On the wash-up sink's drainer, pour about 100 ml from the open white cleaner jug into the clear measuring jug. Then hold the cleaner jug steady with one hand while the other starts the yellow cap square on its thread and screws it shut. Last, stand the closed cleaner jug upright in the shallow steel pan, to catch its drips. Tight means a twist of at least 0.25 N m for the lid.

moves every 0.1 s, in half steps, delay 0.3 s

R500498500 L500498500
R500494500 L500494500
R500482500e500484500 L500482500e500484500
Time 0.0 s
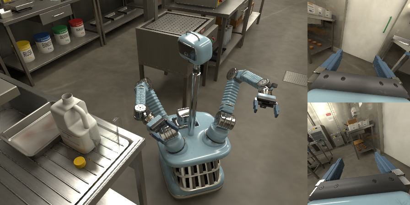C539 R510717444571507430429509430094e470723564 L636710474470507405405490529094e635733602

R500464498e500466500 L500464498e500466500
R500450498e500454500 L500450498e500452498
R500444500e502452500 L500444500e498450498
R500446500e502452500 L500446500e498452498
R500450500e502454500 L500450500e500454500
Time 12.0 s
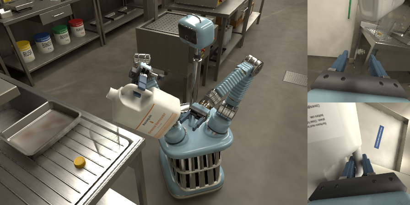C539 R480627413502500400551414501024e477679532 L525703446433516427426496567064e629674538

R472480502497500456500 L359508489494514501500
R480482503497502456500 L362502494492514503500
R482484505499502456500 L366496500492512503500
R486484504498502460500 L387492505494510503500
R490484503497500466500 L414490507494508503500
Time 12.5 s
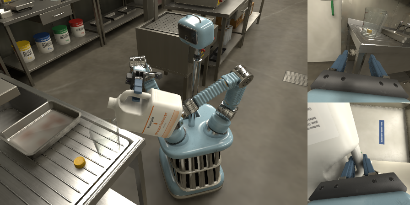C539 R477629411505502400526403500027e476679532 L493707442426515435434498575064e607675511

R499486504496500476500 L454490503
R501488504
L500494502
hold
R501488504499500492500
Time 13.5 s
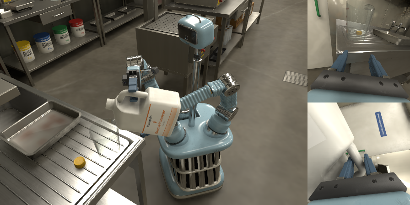C539 R473629411504501400499400499033e477679531 L467707442421510440440500580064e588681501

hold
R497488505498500486500 L501496504
R492488503499500478500
R486488502498500470500
R482486501499500466500
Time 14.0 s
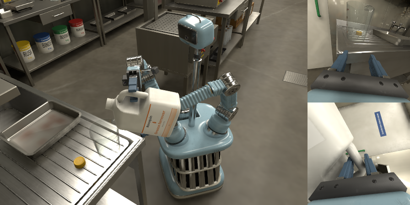C539 R473628411504500400498400500034e477679531 L468706442421510440440500580064e589680502

R478486499499500464500
R478486501498500462500
R482486501498500462500
R480484501498502462500
R482486501499502466500
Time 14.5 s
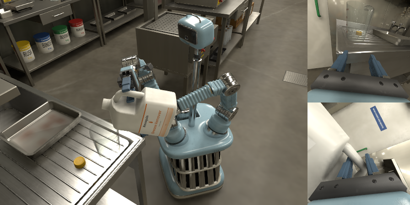C539 R468628410505500400476403499040e477679530 L468706442421510440440500580064e589680502

R486488502498500472500
hold
R501490504498500488500
R503490504
hold
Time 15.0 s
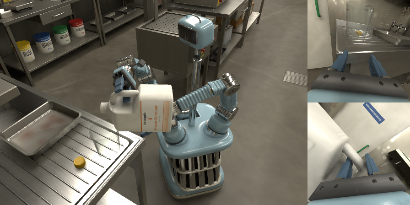C539 R464627410504499400455411499041e477678528 L468706442421510440440500580064e589680502

hold
R503488506498500488500
R501488504498500484500
R497490505499500480500
R490492503498500472500
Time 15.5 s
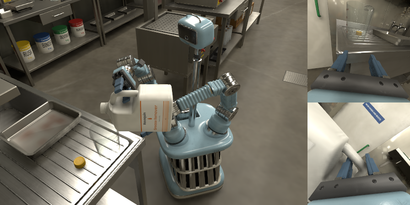C539 R463628410504500400455411499041e477678528 L468706442421510440440500580064e589680502

R486494502499500464500
R486492502499500464500
R488492504499500468500
R493492505498500476500
hold
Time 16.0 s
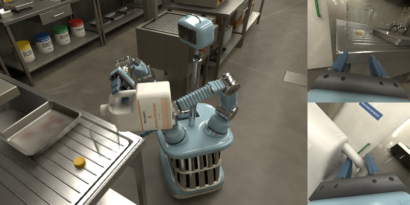C539 R461628410504499400442419498042e477678528 L468706442421510440440500580064e589680502

hold
hold
hold
R503488504498500488500
R503486506
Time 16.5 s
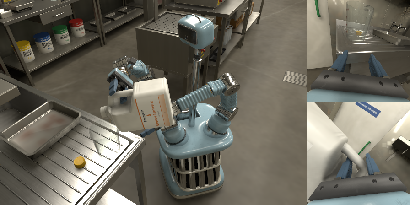C539 R460629410504499400435424498042e477678528 L468706442421510440440500580064e589680502

R505486507
R503486508
hold
hold
hold
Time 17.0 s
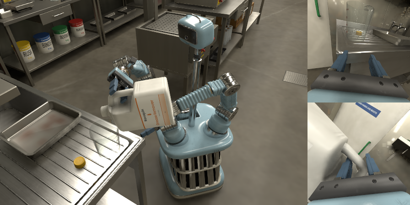C539 R460628410504499400435424498042e477678528 L468706442421510440440500580064e589680502

hold
R503488504498500488500
hold
hold
hold
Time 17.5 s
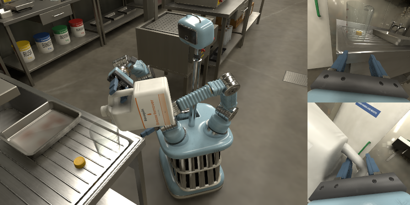C539 R460628410504499400435424498042e477678528 L468706442421510440440500580064e589680502

hold
hold
hold
hold
hold
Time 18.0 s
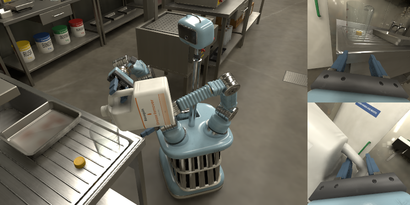C539 R460628410504499400435424498042e477678528 L468706442421510440440500580064e589680502

hold
hold
R490492503498500484500
R481494505499500480500
R482494505
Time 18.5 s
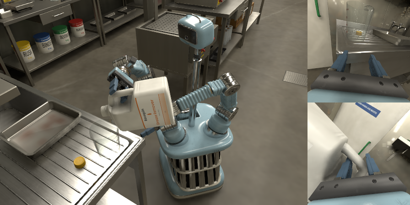C539 R460628410504499400435424498042e477678528 L468706442421510440440500580064e589680502

hold
hold
R503488504
hold
R499488504498500486500
